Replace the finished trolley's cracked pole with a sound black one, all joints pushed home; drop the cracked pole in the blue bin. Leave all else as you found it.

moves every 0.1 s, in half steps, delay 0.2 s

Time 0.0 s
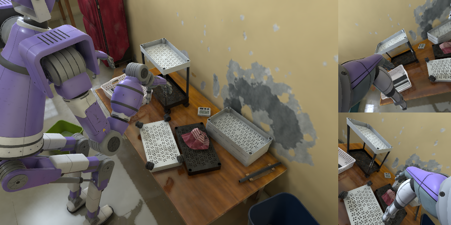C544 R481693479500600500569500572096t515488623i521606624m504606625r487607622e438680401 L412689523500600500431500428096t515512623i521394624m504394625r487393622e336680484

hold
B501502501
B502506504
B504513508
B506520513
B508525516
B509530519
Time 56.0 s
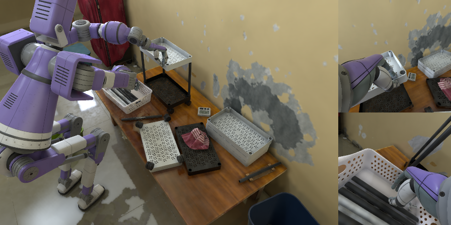C544 R429777597499600500573500568024t515527624i521567626m504567625r488567621e441698517 L487703558523593471414505449000t515463624i520451625m504451624r488453620e381657573

hold
hold
R500502500
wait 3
R495504490494500504500e506494502 Lt504470486
R487506481491500510500
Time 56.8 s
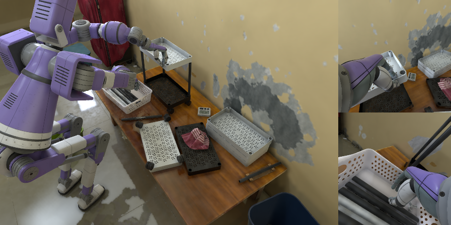C544 R429778597499600500573500568024t515527624i521567626m504567625r488567621e440698517 L487703557523593471414505449000t515463624i520451625m504451624r488453620e381657573

R485506476487500513500
R483506475486500517500
R483508474486500517500
R485510476487500515500
R490516484491500510500
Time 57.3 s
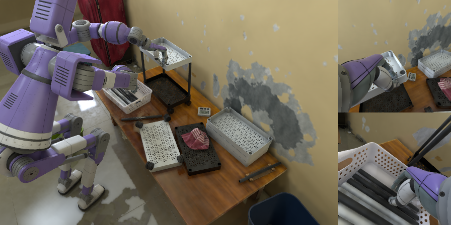C544 R425779591489599491572515567024t515527624i521567626m504567625r488567621e443698516 L487703557523593471414505449000t515463624i520451625m504451624r488453620e381657573

R496520494
R503514503499500502500
R510504508
R513500511
R515500513m499501501
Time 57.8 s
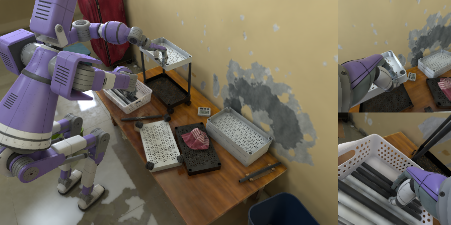C544 R424782589483597485571522566023t515527624i521566626m505565624r488567621e442699516 L487703557523593471414505449000t515463624i520451625m504451624r488453620e381657573

R515500513
R513502511m499503502
R513500511i500503500
R512496508
R508490507503502497500m500504501
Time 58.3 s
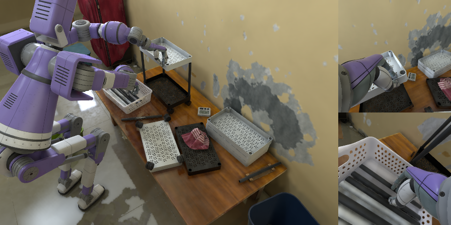C544 R427782592483597486571522566022t515527624i521564625m504564625r488567621e441698517 L487703557523593471414505449000t515463624i520451625m504451624r488453620e381657573

R504484506506502494500i499503501
R500486506508500490500i500500501m501500500
R499490508511500487500i500499500m500498499e501494504
R497494510513500487500
R499494510513500487500
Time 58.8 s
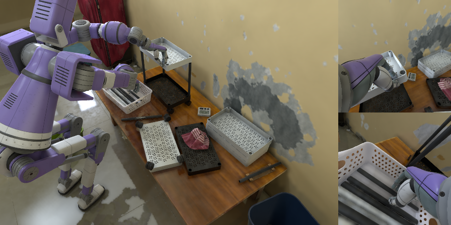C544 R429779594488599490573515567025t515527624i521568626m504568626r488567621e442697517 L487703557523593471414505449000t515463624i520451625m504451624r488453620e381657573

R499496508511500487500
R499496508508500488500
R501498504504500493500
hold
hold
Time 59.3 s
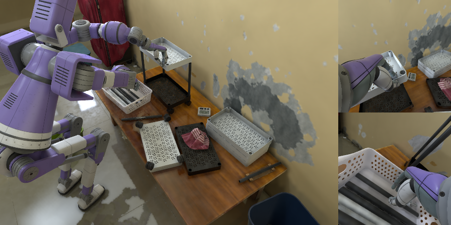C544 R429778597499600499574501568024t515527624i521566625m504566625r488567621e440697518 L487703558523593471414505449000t515463624i520451625m504451624r488453620e381657573

R501516503
R504532506500498500500
R503538505
R501532503
R497526501
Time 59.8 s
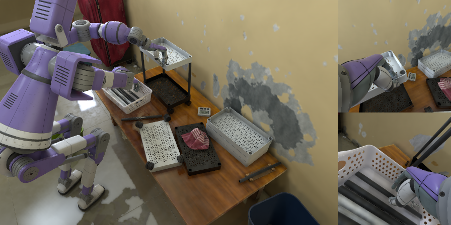C544 R430782598500600499573500568024t515527624i521566625m504566625r488567621e438699518 L487703558523593471414505449000t515463624i520451625m504451624r488453620e381657573

R498520499
R498512499
Rt501500500
hold
Rt502500500
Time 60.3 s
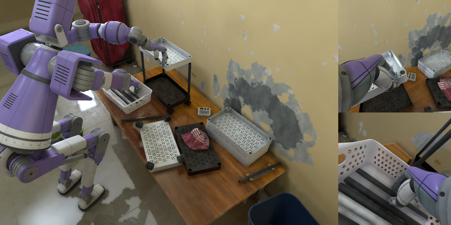C544 R430786598500600500573500568024t514527624i521566625m504566625r488567621e433701519 L487702557523593471414505449000t515463624i520451625m504451624r488453620e381657573

hold
Rt502502500i500498500m500498500r500498500
Rt501504500i500496500m500496500r500496500
Rm500496500
Ri500496500m500495500r500496500
Rt501505500i500495500m500495500r500496500
Rm500495500r500496500
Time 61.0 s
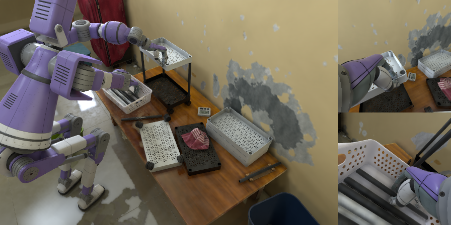C544 R430786598500600500573500568020t514528624i521564625m504563625r488563621e433701519 L487702557523593471414505449000t515463624i520451625m504451624r488453620e381657573

Rt501504500i500495500m500496500r500496500
Rt501500500i500494500m501500500r500497500
Rt502512497i500494498m501496498r500495500
Rt504525491i500489495m501493496
Rt505534485i499484492m500490495r500496498
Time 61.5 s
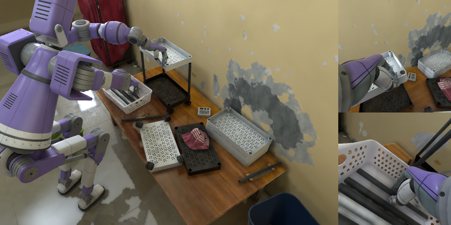C544 R430786598500600500573500568014t514530625i521559626m504558626r488558621e433701519 L487702557523593471414505449000t515463624i520451625m504451624r488453620e381657573

Rr501495498
Rt504532486i499483493m500490496
hold
hold
hold
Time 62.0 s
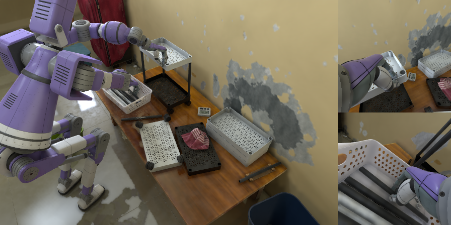C544 R429786598500600500573500568010t515533624i521559625m503557625r488555621e433701519 L487702557523593471414505449000t515463624i520451625m504451624r488453620e381657573

R501498496t503530487i499484494
R501486496
R503478499t502527489i499485494m501491496
R500476500m501492496
R500484500t501526489 Li498523487m500503498
Rr500497499
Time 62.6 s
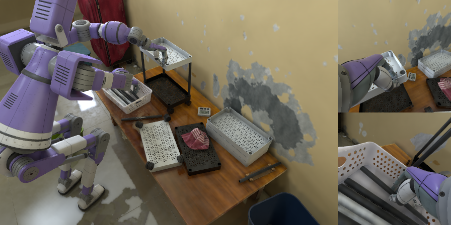C544 R430783598500600500573500568010t516533624i521559625m503557625r488555621e436700518 L487703558523593471414505449000t515463624i520451625m504451624r488453620e381657573

hold
hold
R500478500
R500452500
R502422501
R501406498502500501500e552462496
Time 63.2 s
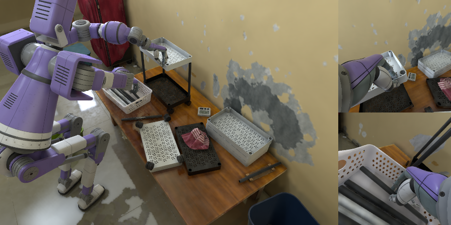C544 R429780598500600500573500568010t516533624i521559625m504557625r488555621e438699518 L487703558523593471414505449000t515463624i521451625m504451624r488453620e381657573

R506396489507496504500e569458482
R511404478511490510500e581464463
R519432466518486514500e585478439
R522460457524482518500t500526489r500496498
R524476451525480521500
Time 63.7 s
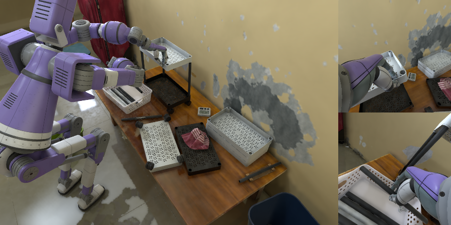C544 R431757596497600505571499571010t516533624i521559625m504557625r488555621e454690513 L487703558523593471414505449000t515463624i521451625m504451624r488453620e381657573

R524480451527480521500
R524480453527480521500
R526480454527480519500
R526480452527480519500
R524482453527480521500 Lm500502500r501505497
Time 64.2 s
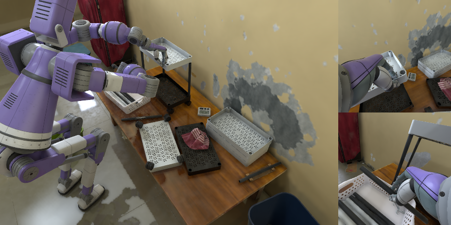C544 R436748585478594526558492581010t515533624i521559625m504557625r487555621e472689490 L487703558523593471414505449000t515463624i521451625m504451624r488453620e381657573

R526482454527480521500
R528482452527482519500
R529480450529484520500t499526489r501496498
R532480447531488521500
R538482447533494521500
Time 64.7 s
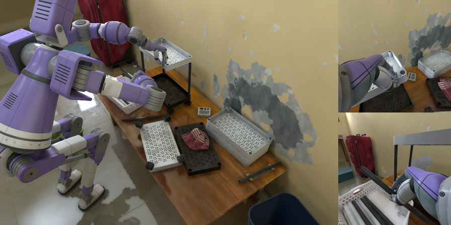C544 R442742573456580542546480587010t515533624i521559625m504557625r487555621e478687465 L487703557523593471414505449000t515463624i521451625m504451625r489453620e381657573

R543484445533500521500
R548486442532508519500
R552488443530516516500
R553490448527522515500
R553492452525528514500
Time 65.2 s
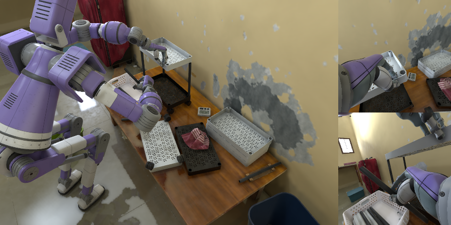C544 R451736559442556559547463580010t515533624i521559625m504557625r488555621e470696441 L487703558523593471414505449000t515463624i521451625m504451625r489453620e381657573

R551494460521532513500
R548496461519536513500
R545496464517536512500
R545498464515536511500
R545498466515536511500e410548494
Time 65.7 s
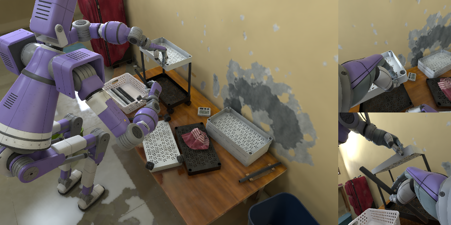C544 R465732547454535582568455557010t515533624i521559625m504557625r488555621e452707427 L487703558523593471414505449000t515463624i521451625m504451625r489453620e381657573

R545498466515538511500 Li497523488m500503498r500504498
R544498468515538511500t498526489
R544496468515536511500
R542498467515536511500 Li497522488m500502499r501506497
R543498470515536511500
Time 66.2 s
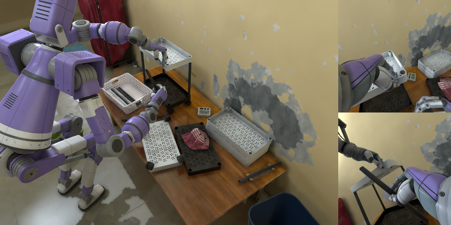C544 R478730539481519596586456526010t515533624i521559625m504557625r488555621e430718425 L487703557523593471414505449000t516463624i521451625m504451624r488453620e381657573

R547506479513532511500
R549518491512528508500
R544534508509520505500
R537546523505512504500
R533548528
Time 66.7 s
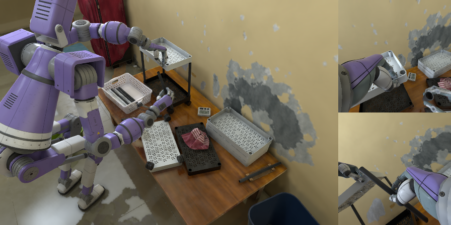C544 R491730532508506599592462495010t514533624i521559625m504557625r488555621e414726435 L487703558523593471414505449000t516463624i521451625m504451624r488453620e381657573

R532546529501504503500
R527538528
R520528523
R513516513
hold
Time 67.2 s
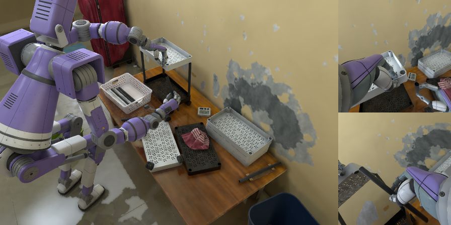C544 R500742539514503599593465488010t514533624i521559625m504557625r488555621e419729448 L487703558523593471414505449000t516463624i521451625m504451624r488453620e381657573

R500500500
hold
hold
hold
R496496513
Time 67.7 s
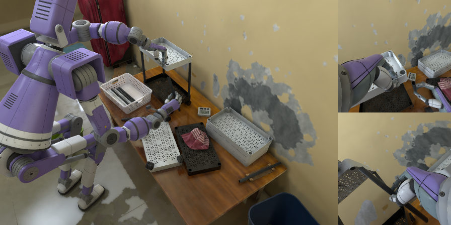C544 R501744541514504599593465488010t514533624i521559625m504557625r488555621e421729451 L487703557523593471414505449000t516463624i521451625m504451624r488453620e381657573

R491492527499500502500
R491488535499500504500
R492486531
R494482519
R498480508
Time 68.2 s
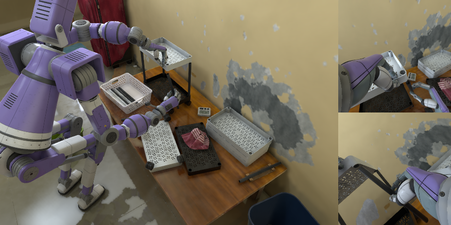C544 R500742546514504599593466488010t514533624i521559625m504557625r488555621e420730453 L487703558523593471414505449000t516463624i521451625m504451624r488453620e381657573

R501482503
R504488501
R506494500499500502500
R509496499
R507498498 Lt502470486i497523488r502507496
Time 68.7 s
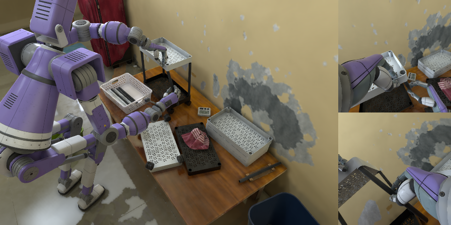C544 R500738548514505599593467488010t514533624i521559625m504557625r488555621e419730454 L487703558523593471414505449000t516463624i521451625m504451624r488453620e381657573

R506498500499502502500
R502498501
R498498499501500504500 Lr501504498
R496498499
R494498500501500504500
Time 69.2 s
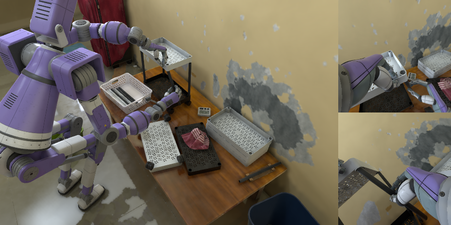C544 R501737548515505599594468487010t513533624i521558625m504558625r487556621e420730454 L487703558523593471414505449000t515463624i521451625m504451624r489453620e381657573

R491498501501500504500
R491498501501500504500 Lr500503498
R491498501501500504500
R489498501t500527489m501491496r501494497
R494498500499500502500
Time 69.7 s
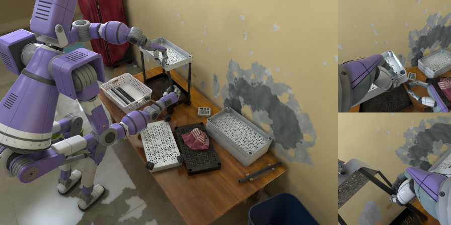C544 R499737548515505599595472487010t513533624i521558625m504558625r487556621e418730454 L487703558523593471414505449000t515463624i521451625m504451624r489453620e381657573

hold
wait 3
R498498499
R497496501
hold
hold
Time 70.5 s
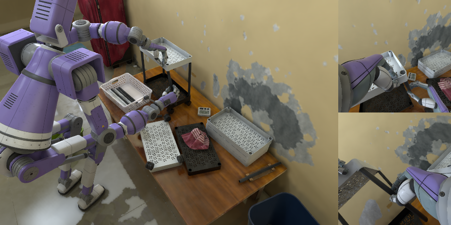C544 R498737548515506599596473487010t514533624i521558625m504557625r488555621e416730453 L487702558523593471414505449000t515463624i521451625m504451624r489452620e381657573

Rr501496498
hold
hold
R496496499501500503500t500527489r500497499
R492492499500500506500
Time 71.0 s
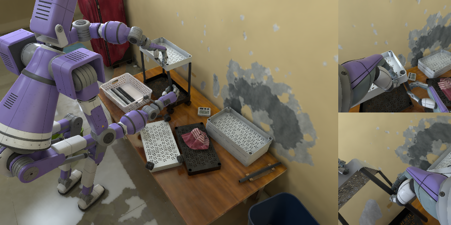C544 R498737548515506599596473487010t514533624i521558625m504557625r488555620e416730453 L487702558523593471414505449000t515463624i521451625m504451624r489452620e381657573

R490490499500500506500
R492490499500500506500
R493494502502500507500
R493496502502500507500
R491496501502500507500
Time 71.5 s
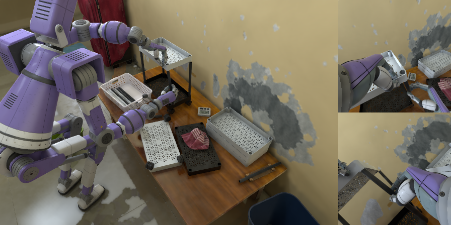C544 R496735548514506599597478487010t514533624i521559625m504557625r488555620e414730453 L487702558523593471414505449000t515463624i521451625m504451624r489453620e381657573

R489496501499502508500
R489498501501502509500t501528488m501491495r500499500
R490500499502500507500
R494498500501500504500
hold
